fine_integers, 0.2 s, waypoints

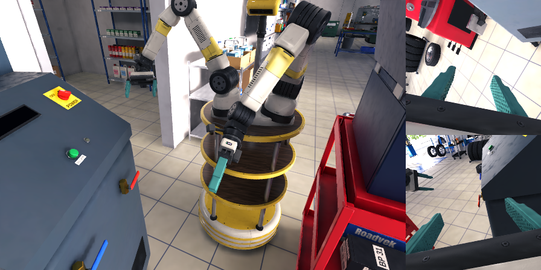R 306 -513 1064, 89 32 -34, 33 -94 -2, 110. L 693 -95 936, 77 -20 -61, -63 -8 -77, 63. Camera 1187 -22 1405, -85 -19 -50, -22 97 1
30596,-51275,106442,-23812,-3850,-16695,11000,69346,-9508,93638,-17256,17654,-10508,6346

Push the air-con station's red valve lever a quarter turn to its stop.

30590,-51266,106446,-23823,-3839,-16709,11000,68189,-16486,92467,-15758,18830,-12114,6345
